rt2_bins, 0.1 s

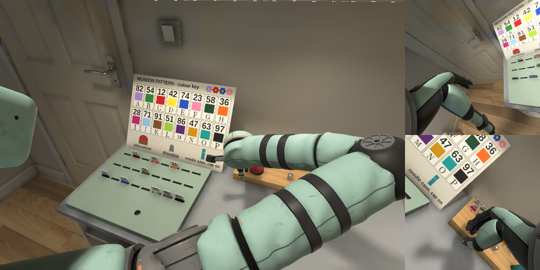R 454 -437 88, 4 -2 -100, 83 -55 4, 13, tips 13 26 104, 20 52 105, 6 52 105. L 447 123 344, 0 1 -100, -98 -19 0, 81, tips 13 10 103, 18 -89 104, 3 -90 105. Base. Camera -72 -242 639, 80 -12 -59, -18 -98 -5

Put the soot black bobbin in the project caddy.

0 128 147 128 128 128 128 213 128 128 128 128 128 128 128 128 128 128 128 128 128 128 128 0 128 128 128 128 128 128 128 128 128 128 128 128
